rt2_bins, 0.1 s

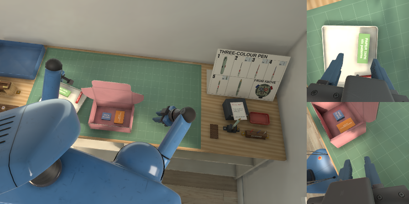R 487 -270 155, 24 59 -77, 93 -37 0, 30. L 630 309 136, 12 25 -96, 89 -45 -1, 62. Base. Camera -94 -227 1381, 48 -1 -88, 9 -99 6

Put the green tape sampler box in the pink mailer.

0 128 128 128 128 128 128 174 131 117 121 128 128 136 87 128 128 128
